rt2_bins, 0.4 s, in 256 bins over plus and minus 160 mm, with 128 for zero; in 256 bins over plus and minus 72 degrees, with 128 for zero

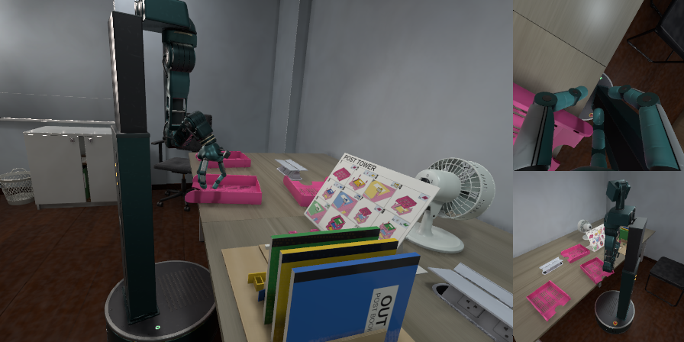R 111 -236 874, -19 -21 -96, -96 26 13, 37, tips 0 -28 153, 23 13 152, -23 13 152. Base. Camera -251 -1129 1211, 52 81 -27, 85 -53 7

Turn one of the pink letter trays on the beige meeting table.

0 175 158 118 169 98 71 186 128 128 128 128 128 128 128 128 128 128 128 128
